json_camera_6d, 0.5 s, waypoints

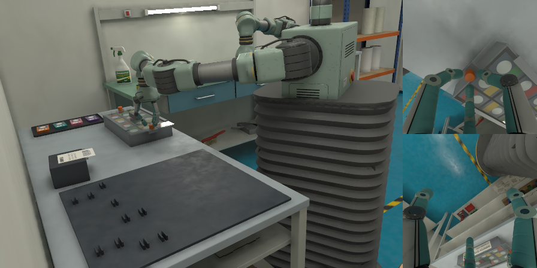R 204 -249 1461, 7 94 34, -62 31 -72, 142, tips 0 -82 147, 71 41 147, -71 41 147. L -204 -49 1323, 8 94 34, -98 14 -17, 31, tips 0 24 147, 20 -12 147, -20 -12 147. Base. Camera 478, -8 -94 -34
{"right": {"position": [0.204, -0.249, 1.461], "rotation": [0.783, 0.155, -0.603, -0.618, 0.307, -0.724], "gripper": 0.142, "thumb": [0.000, -0.082, 0.147], "index": [0.071, 0.041, 0.147], "middle": [-0.071, 0.041, 0.147]}, "left": {"position": [-0.204, -0.049, 1.323], "rotation": [0.206, 0.317, -0.926, -0.976, 0.141, -0.169], "gripper": 0.031, "thumb": [0.000, 0.024, 0.147], "index": [0.020, -0.012, 0.147], "middle": [-0.020, -0.012, 0.147]}, "base": [0.000, 0.000, 0.000]}

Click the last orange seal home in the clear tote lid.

{"right": {"position": [0.204, -0.249, 1.462], "rotation": [0.785, 0.147, -0.601, -0.614, 0.309, -0.726], "gripper": 0.142, "thumb": [0.000, -0.082, 0.147], "index": [0.071, 0.041, 0.147], "middle": [-0.071, 0.041, 0.147]}, "left": {"position": [-0.203, -0.038, 1.326], "rotation": [0.206, 0.317, -0.926, -0.976, 0.140, -0.169], "gripper": 0.004, "thumb": [0.000, 0.013, 0.144], "index": [0.010, -0.005, 0.143], "middle": [-0.009, -0.006, 0.143]}, "base": [0.000, 0.000, 0.000]}
